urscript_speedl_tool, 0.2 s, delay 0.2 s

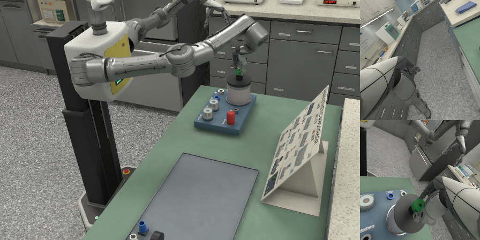R 223 758 1490, -1 100 0, -35 0 94, 21, tips 14 24 134, 16 76 135, 7 47 76, -11 44 68. L 154 680 1890, -1 100 0, -100 -1 -5, 104, tips 9 10 133, 25 -112 135, 7 -113 135, -11 -113 131. Base. Camera 954, -4 56 83, 100 7 0

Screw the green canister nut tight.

speedl(in_tool([0.003, -0.003, 0.000, 0.00, 0.02, 1.88]), a=5) # right
rq_move(244) # right
set_thumb([0.003, 0.017, -0.005]) # right
set_index([0.006, -0.014, -0.005]) # right
set_middle([0.000, 0.000, -0.008]) # right
set_ring([0.000, 0.003, -0.009]) # right
speedl(in_tool([0.004, 0.001, -0.001, 0.00, 0.00, 0.00]), a=5) # left
rq_move(0) # left
set_thumb([0.000, 0.000, 0.000]) # left
set_index([0.000, 0.000, 0.000]) # left
set_middle([0.000, 0.000, 0.000]) # left
set_ring([0.000, 0.000, 0.000]) # left
set_base([0.000, 0.000, 0.00])
